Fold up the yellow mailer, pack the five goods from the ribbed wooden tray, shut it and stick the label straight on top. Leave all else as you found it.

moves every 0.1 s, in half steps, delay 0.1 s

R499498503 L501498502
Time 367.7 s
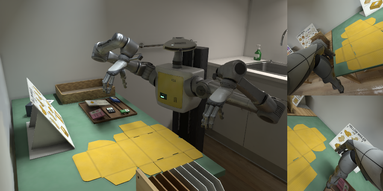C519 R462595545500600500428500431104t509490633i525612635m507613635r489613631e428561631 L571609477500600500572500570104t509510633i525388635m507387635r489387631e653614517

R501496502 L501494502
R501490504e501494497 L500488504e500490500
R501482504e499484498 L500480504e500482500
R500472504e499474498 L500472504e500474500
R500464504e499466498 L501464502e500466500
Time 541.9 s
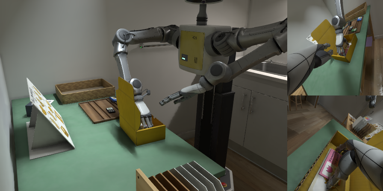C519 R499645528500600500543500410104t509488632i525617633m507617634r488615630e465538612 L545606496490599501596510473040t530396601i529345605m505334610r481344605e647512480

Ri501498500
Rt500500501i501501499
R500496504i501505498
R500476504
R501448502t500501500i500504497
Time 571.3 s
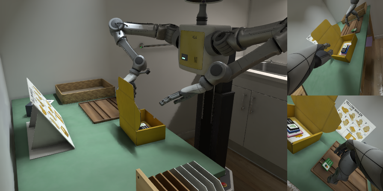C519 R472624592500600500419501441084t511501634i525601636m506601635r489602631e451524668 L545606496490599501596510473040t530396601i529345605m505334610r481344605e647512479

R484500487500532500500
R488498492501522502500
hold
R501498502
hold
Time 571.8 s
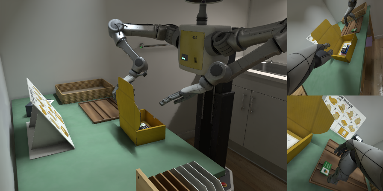C519 R468625588500600500408500462084t511501634i525601636m506601635r489602631e451526660 L545606496490599501596510473040t530396601i529345605m505334610r481344605e647512479

R501502502t500502500m500499500r500498500
R501532497t501505500i500496500m500495500r500495500
R501564493e498554475
R502574495i500496500m500496500e499560477
R501566497t500507500i500497500e501556482
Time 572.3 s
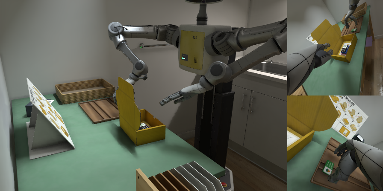C519 R468632587500600500408500461076t511505634i525598636m506597635r489598631e450532657 L545606497490599501596510473040t530396601i529345605m505334610r481344605e647512479

R503548501t500501500i500498500e501548497
R501530504t500499500e501540508
R501516504
hold
Rt500499500
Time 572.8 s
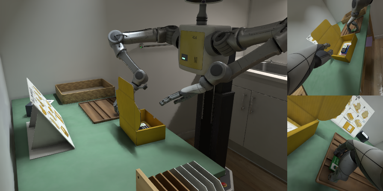C519 R468644587500600500408500461073t511507634i525595636m506596635r489597631e451543656 L545606497490599501596510473040t530396601i529345605m505334610r481344605e647512479

hold
Rt500502500i500499500m500499500r500498500
Rt501505500i500496500m500495500r500495500
Rt501505500i500496500r500494500
Rt501505500i500496500m500495500r500495500
Rt501505500i500496500m500495500r500495500
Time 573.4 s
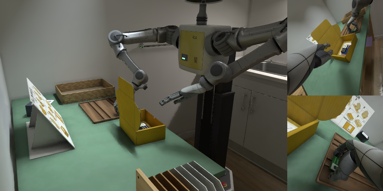C519 R468644587500600500408500461065t512510634i525592636m506592635r489592631e451543656 L545606497490599501596510473040t530396601i529345605m505334610r481344605e647512479

Ri500495500m500495500r500495500
Rt501504500i500495500m500495500r500495500
Rt501504500i500495500m500495500r500495500
Ri500495500m500495500r500495500
Rt500499500i500495500m501500500r500495500
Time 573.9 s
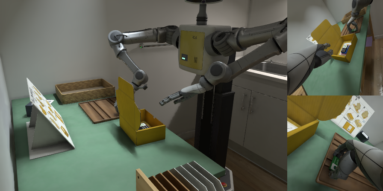C519 R468644587500600500408500461053t513516634i525585636m506585636r489585631e451543656 L545606496490599501596510473040t530396601i529345605m505334610r481344605e647512479

Rt500506499i500497499m500499499r499500500
Rt501516498i499495499m500496499r500499500
Rt502524497i499491499m500494499r500498500
Rt501521497i499490499
Rt501521496i499488498m500492498
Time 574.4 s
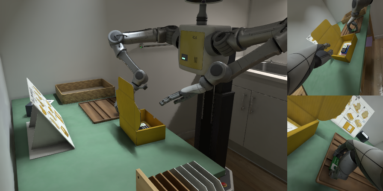C519 R468644587500600500408500461050t513517634i525584635m506584635r489584631e451543656 L545606496490599501596510473040t530396601i529345605m505334610r481344605e647512479

Rt501520496
Rt501520496
Rt501521496
Rt501521497
R501480502t501521497
R501456504t501521497
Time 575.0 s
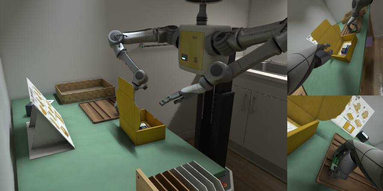C519 R468644587500600500408500461050t513517634i525583635m507583635r489583631e451543656 L545606496490599501596510473040t530396601i529345605m505334610r481344605e647512479

R505432507t501521496r500497499e498446512
R512416508500498500500t501521496e501432508
R538430502500496500500t501521496
R563458492502494499500t501521496
R565482459t501521496e507504426
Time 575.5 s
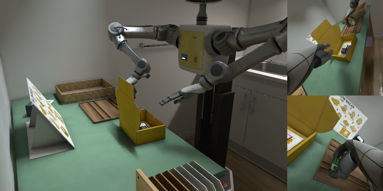C519 R474626587499600500409499460050t513517634i525583635m507583635r489583631e450531658 L545606497490599501596510473040t530396601i529345605m505334610r481344605e647512479

R555494424500498500500t501521496e513508398
R549498407t501521496e522510390
R546498406t501521496e525510397
R545498408t501521496e530512404
R545498408t501521496e534512409
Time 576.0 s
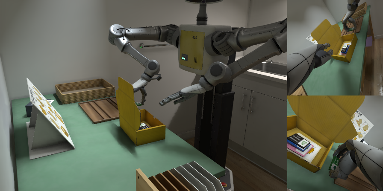C519 R488625565500600501409500458050t513517634i525583635m507583635r489583631e455533633 L545606496490599501596510473040t530396601i529345605m505334610r481344605e647512479

R545498408500498500500t500521496m500493499e539510411
R539496409t500521496e541510421
R522496411t500521496e537510437
R504500419t500521496e531506455
R488500427t500521496e524508464
